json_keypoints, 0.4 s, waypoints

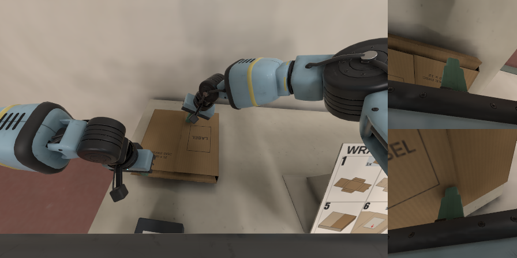R 618 21 76, 22 39 -89, 9 90 42, 0. L 378 150 93, 14 -11 -98, 10 99 -9, 0. Base. Head 0 50. Camera 176 0 538, 64 0 -77, 0 -100 0
{"right": {"points": [590.8, -26.6, 182.7, 616.7, 11.8, 71.6, 618.6, 29.8, 80.0]}, "left": {"points": [360.8, 163.2, 211.3, 379.1, 160.4, 92.4, 377.1, 140.5, 94.2]}, "base": [0.0, 0.0, 0.000], "head": [0.000, 0.873]}

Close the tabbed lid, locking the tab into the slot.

{"right": {"points": [591.1, -25.5, 178.8, 616.7, 12.7, 67.5, 618.6, 31.1, 76.1]}, "left": {"points": [338.3, 165.5, 159.0, 356.8, 173.5, 40.3, 354.8, 153.4, 40.4]}}
